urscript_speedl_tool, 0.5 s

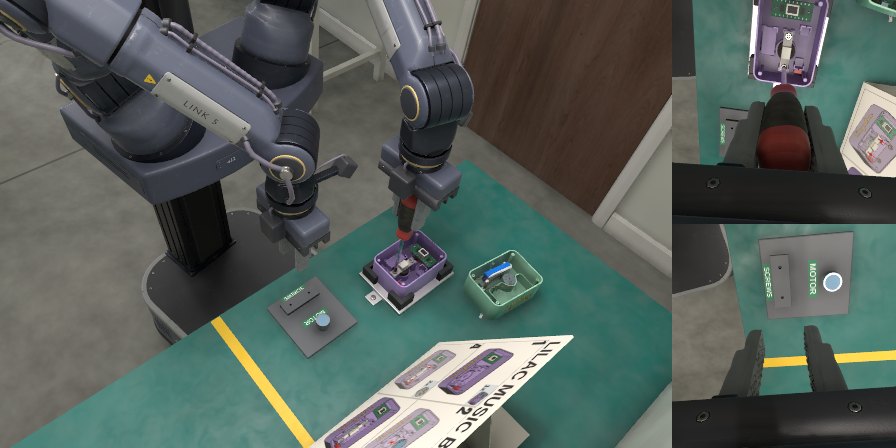R -39 662 472, 0 100 1, 64 1 -77, 30. L 136 623 523, -1 100 0, 68 0 -74, 29. Base. Camera 1624, 3 78 63, 100 -4 0

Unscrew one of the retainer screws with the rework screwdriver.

speedl(in_tool([0.000, 0.000, 0.000, 0.00, 0.00, 0.00]), a=5) # right
rq_move(185) # right
speedl(in_tool([-0.002, -0.003, 0.000, 0.00, 0.00, -1.81]), a=5) # left
rq_move(255) # left
set_base([0.000, 0.000, 0.000])
